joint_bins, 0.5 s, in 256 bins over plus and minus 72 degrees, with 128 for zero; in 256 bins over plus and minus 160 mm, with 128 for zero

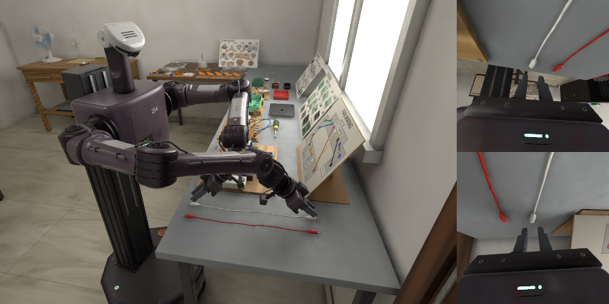R joints 96 12 -111 68 -37 -13 -57, 721 32 43, 65 29 -71, -40 92 0, 21. L joints 97 16 -103 94 -66 50 18, 327 -51 50, -65 -29 -71, 40 -92 0, 21. Torso joints 596. Base. Camera 730 -681 657, -34 79 -50, 92 39 -1

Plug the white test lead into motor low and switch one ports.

124 127 126 127 132 125 127 48 123 127 124 125 131 123 125 48 128 128 128 128
